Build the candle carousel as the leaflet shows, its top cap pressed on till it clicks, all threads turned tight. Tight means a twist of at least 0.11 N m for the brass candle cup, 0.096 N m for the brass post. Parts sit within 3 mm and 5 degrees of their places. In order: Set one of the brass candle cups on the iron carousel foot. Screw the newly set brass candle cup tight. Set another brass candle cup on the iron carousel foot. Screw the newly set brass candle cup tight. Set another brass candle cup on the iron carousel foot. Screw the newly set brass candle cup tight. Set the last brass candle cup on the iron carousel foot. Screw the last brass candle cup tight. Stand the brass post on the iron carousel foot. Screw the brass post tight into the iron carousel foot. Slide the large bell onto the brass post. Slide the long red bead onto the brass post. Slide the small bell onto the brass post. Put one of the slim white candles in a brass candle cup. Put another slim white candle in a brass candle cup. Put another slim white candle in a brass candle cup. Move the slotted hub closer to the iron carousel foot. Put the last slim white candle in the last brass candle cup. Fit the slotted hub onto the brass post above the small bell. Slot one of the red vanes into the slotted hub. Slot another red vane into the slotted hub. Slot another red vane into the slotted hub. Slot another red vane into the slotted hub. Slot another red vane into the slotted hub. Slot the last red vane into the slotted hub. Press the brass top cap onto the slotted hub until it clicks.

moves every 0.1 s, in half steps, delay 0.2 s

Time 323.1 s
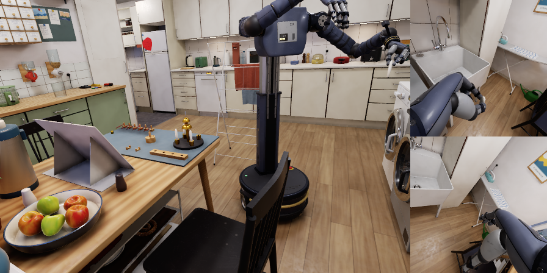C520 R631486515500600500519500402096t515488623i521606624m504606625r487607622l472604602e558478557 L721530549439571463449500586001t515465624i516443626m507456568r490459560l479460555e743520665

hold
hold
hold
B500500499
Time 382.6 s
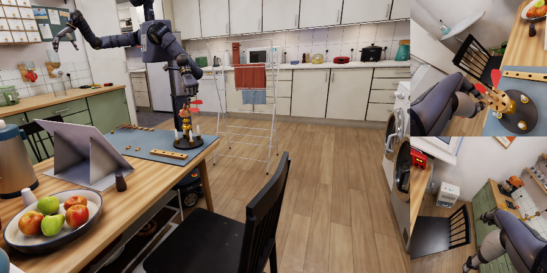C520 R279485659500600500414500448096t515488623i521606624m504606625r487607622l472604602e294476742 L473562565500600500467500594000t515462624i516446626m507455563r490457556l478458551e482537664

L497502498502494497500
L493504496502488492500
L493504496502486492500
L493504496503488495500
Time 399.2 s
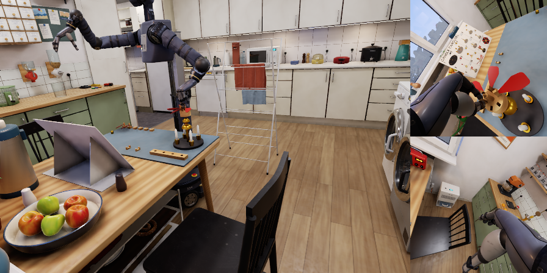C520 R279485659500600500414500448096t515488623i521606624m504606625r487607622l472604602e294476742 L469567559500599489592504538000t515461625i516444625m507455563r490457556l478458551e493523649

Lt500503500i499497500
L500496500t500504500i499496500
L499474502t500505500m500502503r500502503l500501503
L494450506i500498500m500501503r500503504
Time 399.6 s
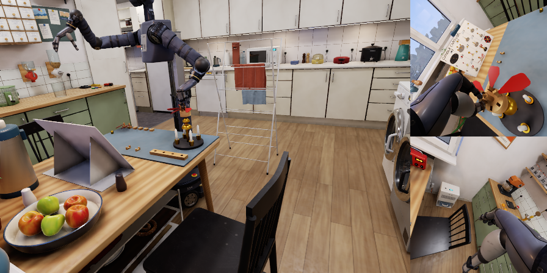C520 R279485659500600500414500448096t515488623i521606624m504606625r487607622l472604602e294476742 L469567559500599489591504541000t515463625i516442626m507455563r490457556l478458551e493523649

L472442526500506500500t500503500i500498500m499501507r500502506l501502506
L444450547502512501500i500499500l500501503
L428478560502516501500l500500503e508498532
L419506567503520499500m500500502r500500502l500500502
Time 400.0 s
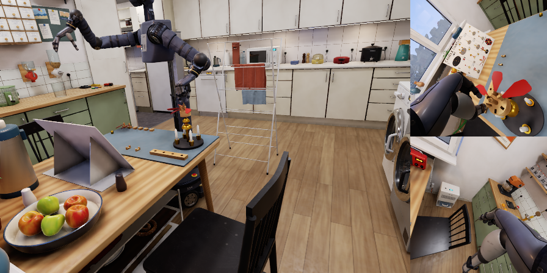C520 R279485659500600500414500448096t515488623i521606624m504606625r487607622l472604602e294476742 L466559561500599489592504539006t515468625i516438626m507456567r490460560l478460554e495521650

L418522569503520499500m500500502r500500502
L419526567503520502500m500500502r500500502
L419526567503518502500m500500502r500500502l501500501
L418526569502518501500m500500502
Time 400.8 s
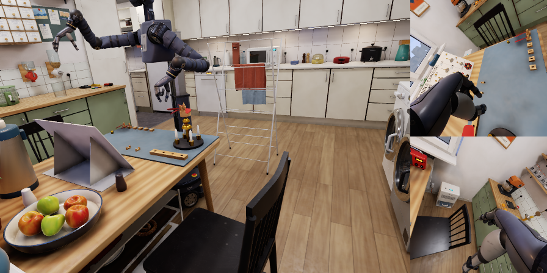C520 R279485659500600500414500448096t515488623i521606624m504606625r487607622l472604602e294476742 L433563590498600492599503513006t515469625i516438626m506457574r490460566l479460559e494525663

L421530568503518502500
L421532568503518499500e475526504
L419534567503520499500e470530501
L420534566502520501500e467530498
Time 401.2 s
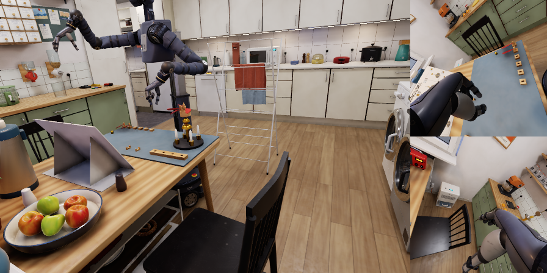C520 R279485659500600500414500448096t515488623i521606624m504606625r487607622l472604602e294476742 L416570605498600495600502500006t515469625i516438626m506457574r490460566l478461560e490529665

L420534566502520501500e465530497
L422536566503518499500e461532497
L422538566503518499500e455534498
L422538566503518499500e451534498
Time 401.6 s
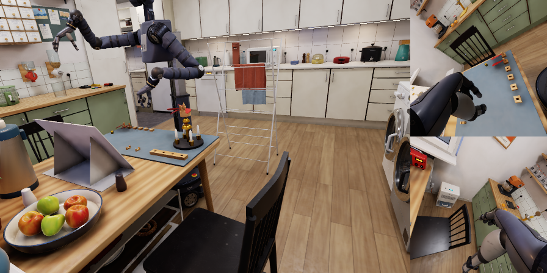C520 R279485659500600500414500448096t515488623i521606624m504606625r487607622l472604602e294476742 L399577619498600496599502485006t515469625i516438626m506457574r490460566l478461560e484536665

L422538566503520499500e447534500
L422540566503520499500
L420540566502518501500
L421540564500518500500
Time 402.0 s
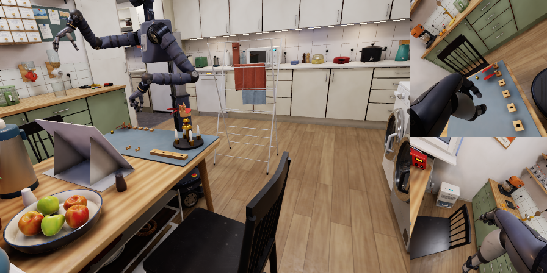C520 R279485659500600500414500448096t515488623i521606624m504606625r487607622l472604602e294476742 L382586634499600498596501472006t515469625i516438626m506457574r490460566l478461560e473543664

L428540560501520498500e449522476
L436540554503520499500e452518471
L449538543503514499500e458514488
L461538533502508501500e469510490
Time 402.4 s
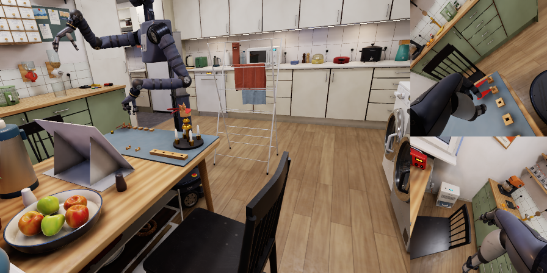C520 R279485659500600500414500448096t515488623i521606624m504606625r487607622l472604602e294476742 L366594648500600499591500458006t515469625i516438626m506457574r490460566l478461560e461549663

L476538523e486502481
L489538512e494500485
L495524504e498500495
L500508500
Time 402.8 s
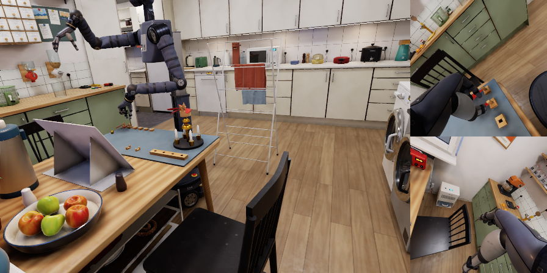C520 R279485659500600500414500448096t515488623i521606624m504606625r487607622l472604602e294476742 L357603656500600500587500452006t515469625i516438626m506457574r490460566l478461560e454551659

hold
hold
L500512500500498500500
L497524501500496500500
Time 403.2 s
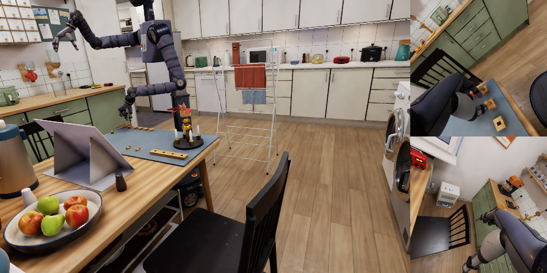C520 R279485659500600500414500448096t515488623i521606624m504606625r487607622l472604602e294476742 L357606656500600500588500452006t515469625i516438626m506457574r490460566l478461560e453551658

L497530501
L498526499t500494500i500505500
L500518500
L500510500t500493500i500506500
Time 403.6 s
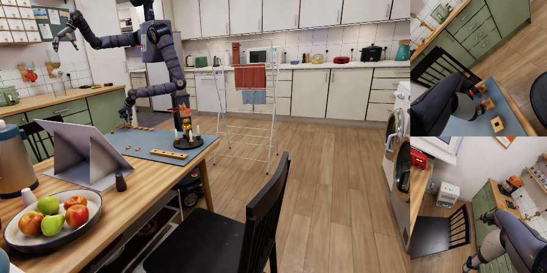C520 R279485659500600500414500448096t515488623i521606624m504606625r487607622l472604602e294476742 L356610656500600500588500453006t515469625i516438626m506457574r490460566l478461560e453551659

L500504500t500494500i501506500
Lt500494500i501506500
Lt501496498i501505498
Lt501492497i501509497m500500498r500500498l501500498
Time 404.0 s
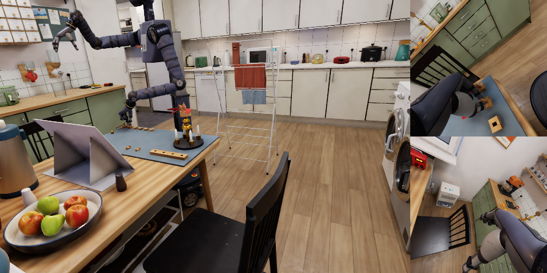C520 R279485659500600500414500448096t515488623i521606624m504606625r487607622l472604602e294476742 L356613656500600500588500453000t515462625i516443626m506457574r490460566l478461560e452551659

L500502500t501490496i501510496m500500497r500500497
Lm500500497l501499497
Lm500500497r500500497
Lm500500497r500500497l501500497
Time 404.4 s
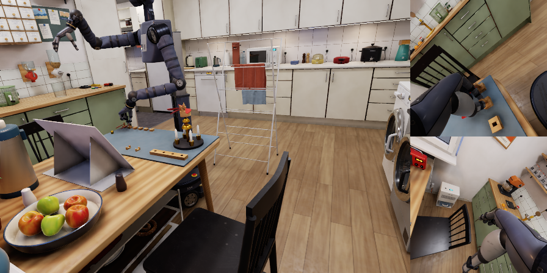C520 R279485659500600500414500448096t515488623i521606624m504606625r487607622l472604602e294476742 L356613656500600500588500453000t515461625i516445626m506457572r490460564l479461558e452551659

hold
Lm500500497r500500497l500500498
hold
L500486500m500500497r500499497l500500498
L501460498
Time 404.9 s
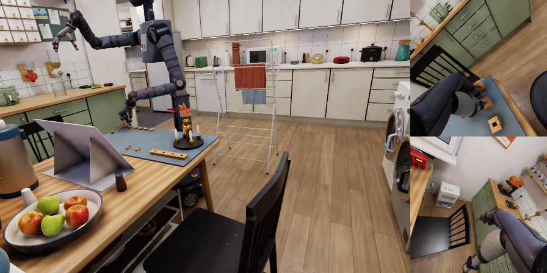C520 R279485659500600500414500448096t515488623i521606624m504606625r487607622l472604602e294476742 L356613656500600500588500453000t515461625i516445626m506456568r490460560l479461554e452551659

L509436489500496500500m500500497r500499498l500499498
L524420470500490500500e525492496
L538418448500480500500
L549430431500470500500m500499499r500499499l500499499
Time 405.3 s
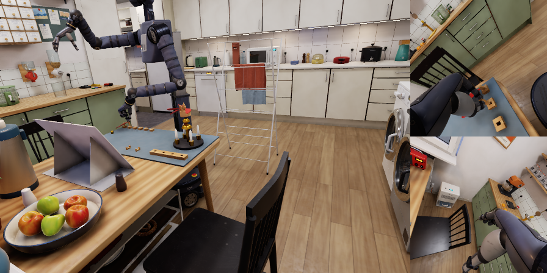C520 R279485659500600500414500448096t515488623i521606624m504606625r487607622l472604602e294476742 L357605655500600500589500454000t515461625i516445626m506456565r490459557l479460552e454551658

L556444419501464498500
L559454414501462498500e545480505
L562456413498462499500r499499499e541480509
L561456415498462499500e537482507
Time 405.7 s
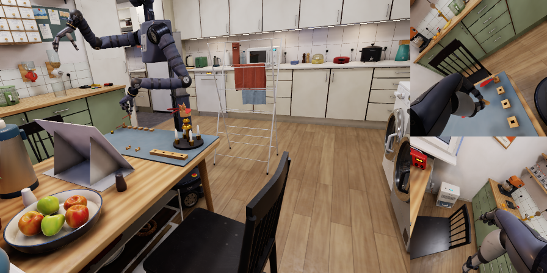C520 R279485659500600500414500448096t515488623i521606624m504606625r487607622l472604602e294476742 L366590641499600500596501473000t515461625i516445626m506455563r490458556l478459551e464547657

L561458415500462500500e533482502
L563458416500462500500e530484500
L567458416501462498500e527484501
L571458418499462497500e523486504
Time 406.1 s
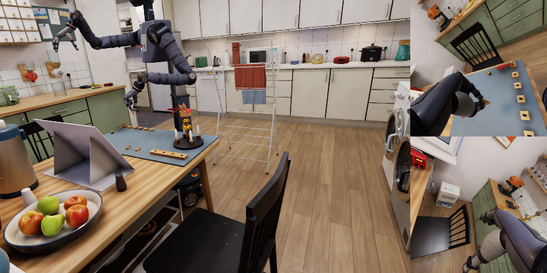C520 R279485659500600500414500448096t515488623i521606624m504606625r487607622l472604602e294476742 L379581623499600500600501501000t515461625i516445626m506455563r490457556l478459551e472543658

L572458423498462499500e522486505
L576460428500462500500e521488507
L582462431500462500500e519488506
L585464433501462498500e518488505
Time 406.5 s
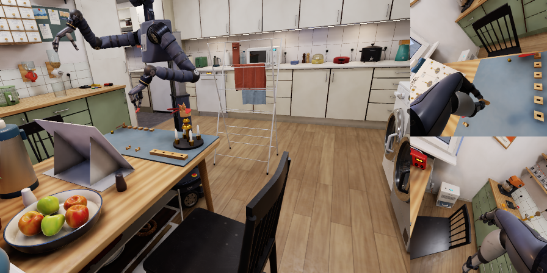C520 R279485659500600500414500448096t515488623i521606624m504606625r487607622l472604602e294476742 L394572605500600500596500529000t515461625i516445626m506455563r489457556l478459551e477540659

L588464437499462497500
L590464440498462499500
L593466444498462499500
L595468448500464500500
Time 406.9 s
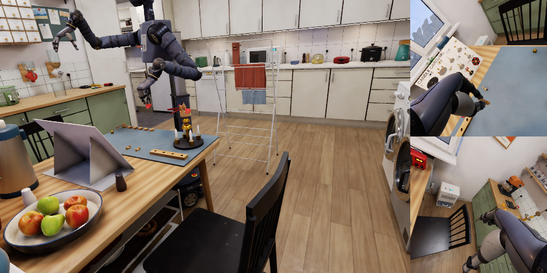C520 R279485659500600500414500448096t515488623i521606624m504606625r487607622l472604602e294476742 L411564590500600500584500554000t515461625i516445626m506455563r489457556l478459551e481537660

L600470452501464498500
L601470458501462498500
L601470458498462499500
L603470459498464499500
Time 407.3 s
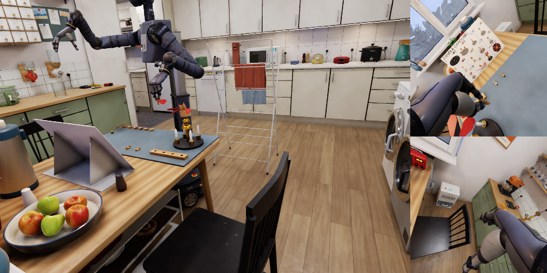C520 R279485659500600500414500448096t515488623i521606624m504606625r487607622l472604602e294476742 L432557579499600500566500575000t515461625i516445626m506455563r489457556l478459551e485534661

L602474461501462498500
L601478462501460498500
L593488465499462497500
L577504469498470499500
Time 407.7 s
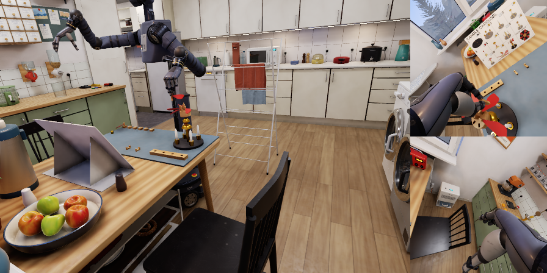C520 R279485659500600500414500448096t515488623i521606624m504606625r487607622l472604602e294476742 L454551570499600500543500590000t515461625i516445626m506455563r489457556l478459551e488532661

L557522476498478499500
L538540485
L520550493
L508550498
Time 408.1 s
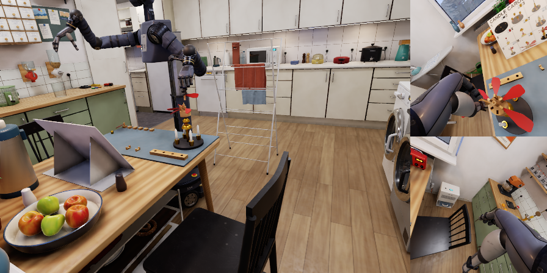C520 R279485659500600500414500448096t515488623i521606624m504606625r487607622l472604602e294476742 L471552562499600500520500598000t515461625i516445626m506455563r489457556l478459551e488532660

L503538499
L500520500
hold
L499500502
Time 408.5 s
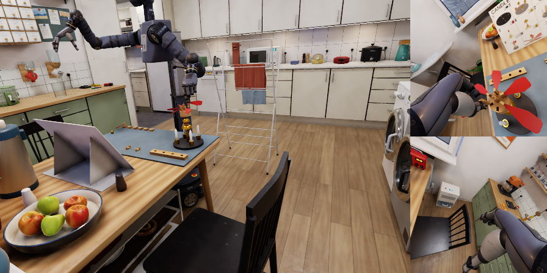C520 R279485659500600500414500448096t515488623i521606624m504606625r487607622l472604602e294476742 L473561562500600500520500598000t515461625i516445626m506455563r489457556l478459551e486533661

hold
L496500503499498497500
L494502503496494491500e487512507
L491502504493492487500
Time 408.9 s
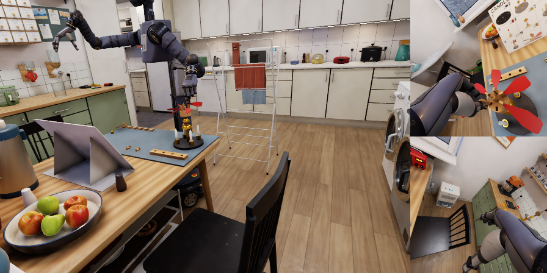C520 R279485659500600500414500448096t515488623i521606624m504606625r487607622l472604602e294476742 L473562562500600500520500598000t515461625i516445626m506455563r489457556l478459551e486533662

L490502506493492487500
L493502505496494491500
Lt502491497r500499500
L500502500
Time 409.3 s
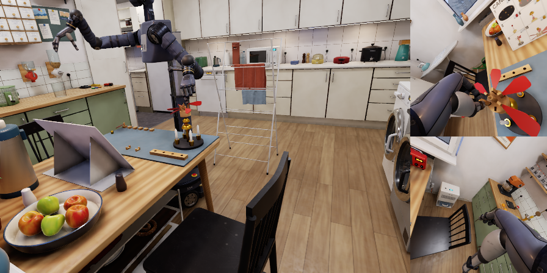C520 R279485659500600500414500448096t515488623i521606624m504606625r487607622l472604602e294476742 L472562563508600496515503599000t515461625i516445626m506455563r489457556l478459551e483536664

L502506501
L502510501
L500512500
L500512500
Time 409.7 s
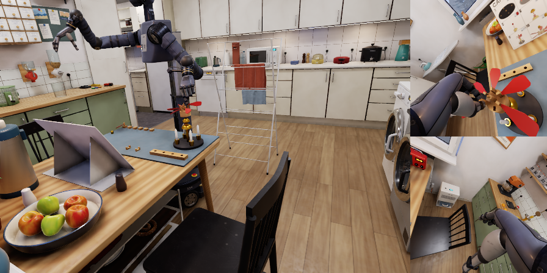C520 R279485659500600500414500448096t515488623i521606624m504606625r487607622l472604602e294476742 L472563563509599495515503599000t515461625i516445626m506455563r490457556l478459551e482537664

L500512500
L502512501
L502510501
L500506500
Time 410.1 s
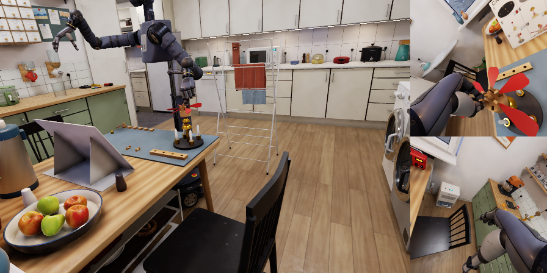C520 R279485659500600500414500448096t515488623i521606624m504606625r487607622l472604602e294476742 L472566563509599495515503599000t515461625i516445626m506455563r490457556l478459551e482537665

hold
hold
L500498500500508500500
L499498497500520500500
